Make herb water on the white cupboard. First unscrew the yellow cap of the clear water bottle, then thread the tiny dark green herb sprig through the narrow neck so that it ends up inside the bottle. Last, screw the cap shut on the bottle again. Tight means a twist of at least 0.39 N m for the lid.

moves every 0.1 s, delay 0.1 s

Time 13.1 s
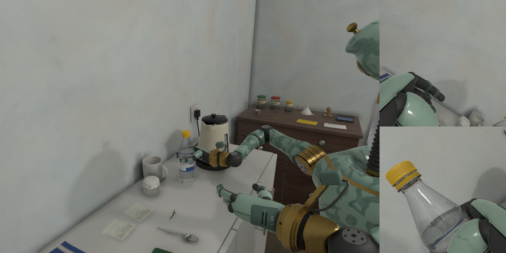C520 R490605449407513465465496593032t512515603i517560604m504560604e580594477 L521569347497523597600502503037t513494604i513427605m505463562e600553301

R507498456500473500500t504526493i500482496m500493498 L486509492496509499500
R507498455501473501500t505527493 L488508492496508499500
R508499453501473501500t505528492i499481496 L493505494497505500500
R509499453501473500500t505529491i499480495m500493497e484477493
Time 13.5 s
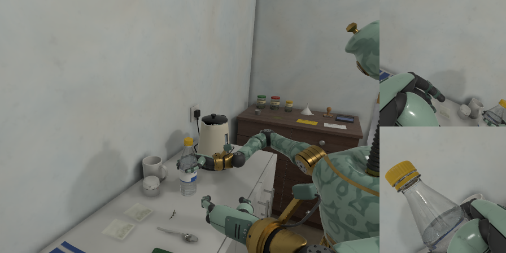C520 R493605428428512432431496572031t512516603i518560604m503559604e581597477 L514573343511530595599500488035t513493604i513429605m505463562e587560305

R511499453501473500500
R512499451500473500500t505530490i500478494m500492497
R512499450500473499500
R513500449501474499500t506531489i499478494m500491497
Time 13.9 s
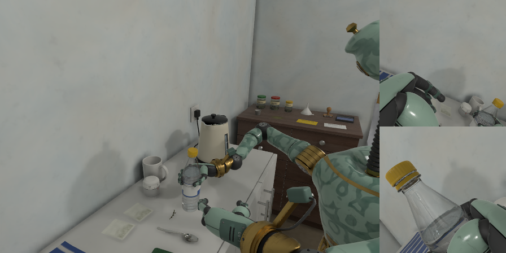C520 R498605406461512409408495539030t512517602i518560604m503559604e574588474 L514574343512531594599500487035t513493604i513428605m505463562e586561305

R513500453501477500500
R512500460501480500500t506533488i499477493
R511499465500482500500
R510499466500483500500t506534487i499476493m501490496e479506482
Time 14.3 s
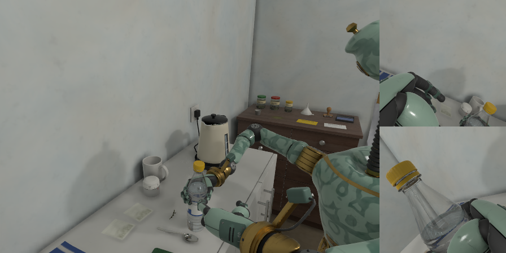C520 R504606385495513401400496504029t512518602i518560604m503558604e564589468 L513574342512531594599500487035t513493604i513428605m505463562e586561306

R509499465501484500500t506535486
R510500463501483500500t507536485i499475492
R512500458500481500500
R513500453500478500500t507537484i501474491m500490495
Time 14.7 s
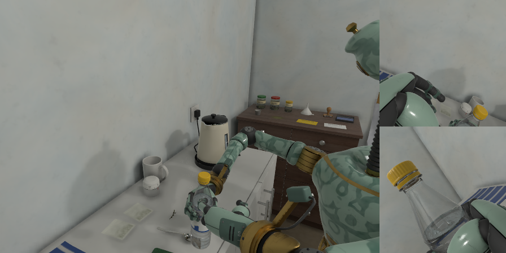C520 R508606370521513403403495478028t512518602i516560604m504558604e555587458 L513574343512531594599500487035t513493604i513428605m505463562e586561306

R513500456501479500500e479490451
R512499465501483500500t506538483i500473491m500489496
R508499479500490500500
R504499493t508539481i498473491m500488495
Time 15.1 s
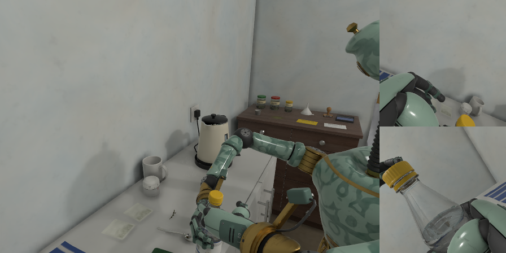C520 R514606352550513414414496449027t511519602i519559603m503558604e546582439 L513574342512531594599500487035t513493604i513428605m505463562e586561306

Ri500474492
hold
hold
hold
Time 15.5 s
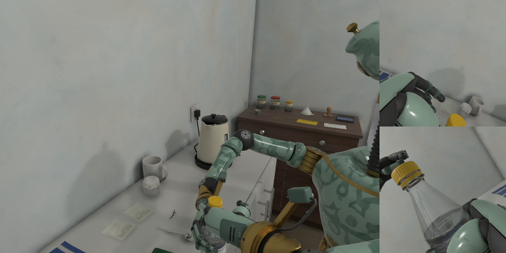C520 R515606350553513416416496447026t513519602i513560603m502556604e546582436 L513574342512531594599500487035t513493604i513428605m505463562e586561306

R501499500501500500500
R501500501 L504500500
L505500501
Rt505539482
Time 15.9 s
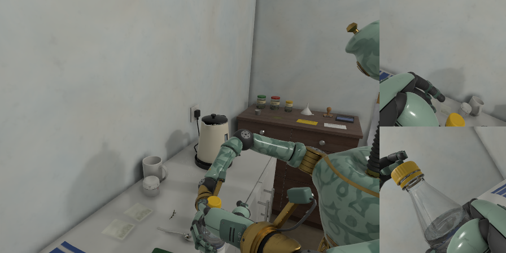C520 R515606350553513416416496447026t513519602i513560603m502556604e546581436 L514574342512531594599500487035t513493604i513428605m505463562e587561305

hold
hold
L499508506t500496500i500503500
L497516513500499500500t501488500i501511500m500500498
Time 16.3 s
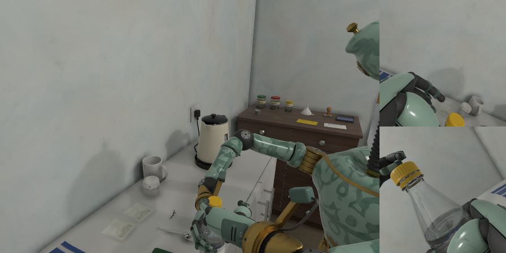C520 R515606350553513416416496447026t512519602i513560603m502556604e546581436 L514574342512531594599500487035t513493604i513428605m505463562e587560305

Rt505539482 L497518519t500492500i500508500m500500499
L498516523500499500500t500502500i500498500m500500501
L501511521m500500501
L503505516
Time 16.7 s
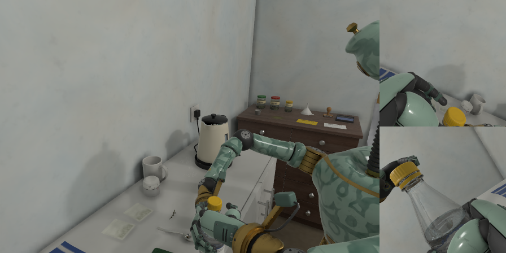C520 R514606350553513416416496447026t511520601i513560603m502556604e546581436 L512581350511531595599500488024t513486604i513436605m505463562e585561307

L503501509t500502500
hold
hold
hold
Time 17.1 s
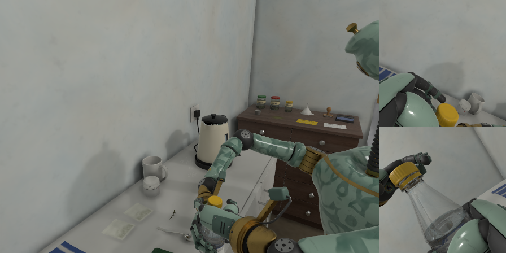C520 R515606350553513416416496447026t511520601i513560603m502556604e546581436 L512582355511531595599500489031t513491604i513430605m505463562e585561308

Rt505539482 L503501502t500493500i500505500
L504501504t501478497i501520497m500500498
L504500503t500495500i500505500m500500501
Lt500497500i500504500m500500501
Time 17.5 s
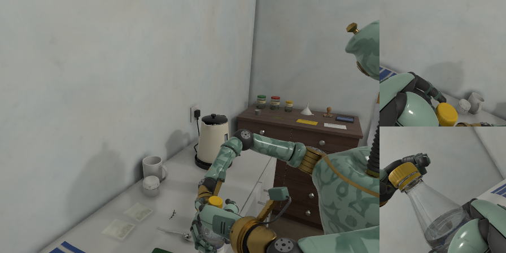C520 R514606350553513416416496447026t510520601i513560603m502556604e546581436 L512583355511531595599500489021t513484604i513437605m505463562e585560308

Lt501490498i501512497m500500501
L502500500t504468487i505533485m500500498
Lt507454471i509544469m500500497
Lt507453468i509543468m500500497
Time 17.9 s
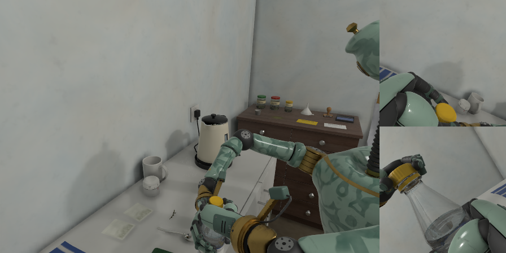C520 R515606350553513416416496447026t509520601i513560603m502556604e546581436 L512583356511531595599500489012t513479604i513444604m505464562e585560308

L503499501t507453468i509541469m500500498
L503499502m500500498
L502499502m500500498
L502499502
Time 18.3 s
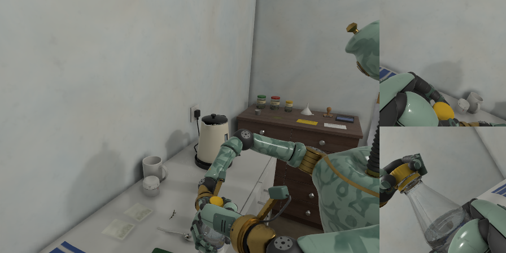C520 R515606350553513416416496446026t509520601i513560603m502556604e546581436 L512583357511531595599500488009t514475603i514447603m505460556e585560308

L502499501500493500500
R501500500500501501500 L502499500500486500500
R502499500 L503499500500483501500
L503499500500483501500e512493495
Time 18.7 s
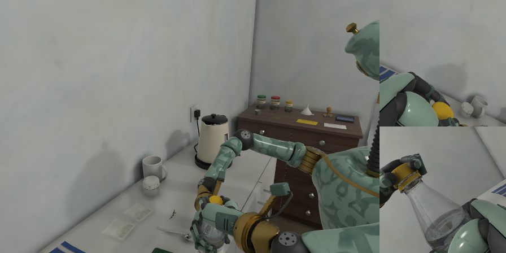C520 R514606350553513416416496446026t509520601i514560603m503556604e546581436 L512583357502530595600500498009t514475603i514449603m505459555e588558306

L502499500500483500500i507537471m500502500
L501500501500483499500
L502501502499485499500i507535472e498529471
L504502500499486499500e492543469
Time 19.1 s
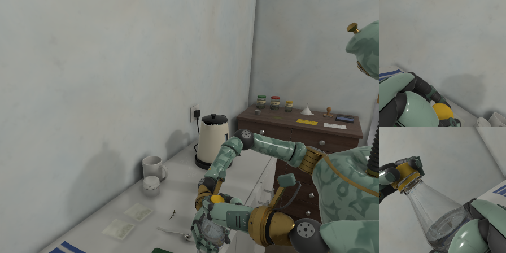C520 R515606350554513417416496445022t509521601i514558603m503554603e546581435 L512583358479530593598501522009t515477603i515453603m505459554e593558301

L502500496499484499500e491537481
L501498496500482500500e491522494
L501497499500481500500e491510501
L501497500500481500500
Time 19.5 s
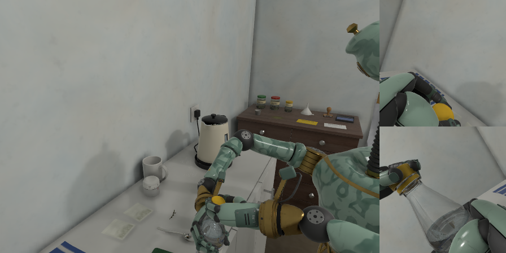C520 R515606350554513417417496445021t507522600i514558603m503553603e546581435 L511583357461531587591500541009t514478603i515454603m505459555e591573292

Rt509536482m501494496 L502499500500482500500
L502499500500482500500t507451467i506532473m500502500
L501499500500482500500
L501499500499482500500
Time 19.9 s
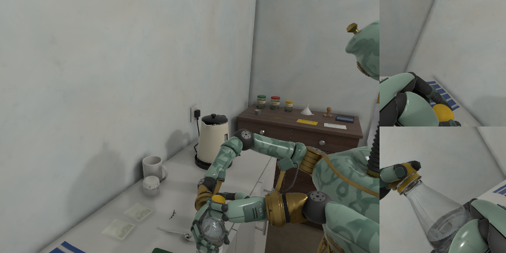C520 R515606350554513417417496445020t508523600i514558603m503553602e546581435 L511583357441530575578500562010t514479603i515455603m505458555e587572295

L502499500499479500500
Rt510536483 L502499500500474500500
L502499500500470500500
L502499501499468499500
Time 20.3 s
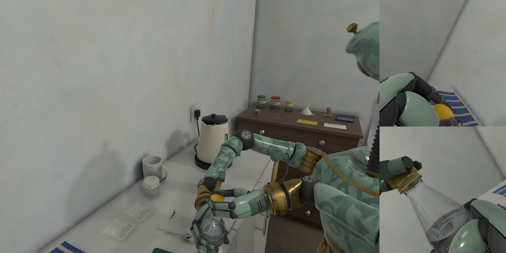C520 R515606350553513417416496446020t509522600i514558603m503553602e546581436 L510583357421530553556500583008t518478603i515455603m505459554e582568305

R501500500 L502499502500468499500i506531474m501502500
L502499501500468499500
L502499500500470499500e495498552
L502499500500474500500e501497549
